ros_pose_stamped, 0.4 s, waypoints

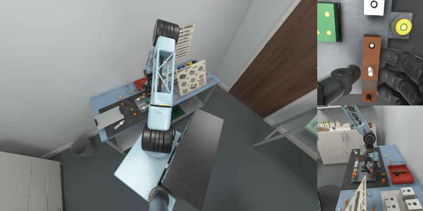R 449 -516 66, 0 0 -100, 87 -50 0, 27, tips 0 -26 176, 30 24 178, 0 24 178, -30 23 178. Base. Camera -24 140 968, 28 -50 -82, -87 -50 0
pose: {position: {x: 0.4489, y: -0.5159, z: 0.0660}, orientation: {x: -0.866, y: -0.500, z: 0.000, w: 0.000}}
gripper: {position: 0.0269}
thumb: {thumb_x: 0.0000, thumb_y: -0.0261, thumb_z: 0.1758}
index: {index_x: 0.0303, index_y: 0.0236, index_z: 0.1782}
middle: {middle_x: 0.0000, middle_y: 0.0241, middle_z: 0.1783}
ring: {ring_x: -0.0303, ring_y: 0.0235, ring_z: 0.1782}
base: {forward: 0.0000, left: 0.0000, turn_left: 0.000}

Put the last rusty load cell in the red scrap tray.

pose: {position: {x: 0.4496, y: -0.5159, z: 0.0636}, orientation: {x: -0.866, y: -0.500, z: 0.000, w: -0.002}}
gripper: {position: 0.0062}
thumb: {thumb_x: 0.0000, thumb_y: -0.0180, thumb_z: 0.1734}
index: {index_x: 0.0303, index_y: 0.0196, index_z: 0.1768}
middle: {middle_x: 0.0000, middle_y: 0.0198, middle_z: 0.1778}
ring: {ring_x: -0.0303, ring_y: 0.0194, ring_z: 0.1768}
base: {forward: 0.0001, left: -0.0001, turn_left: 0.000}
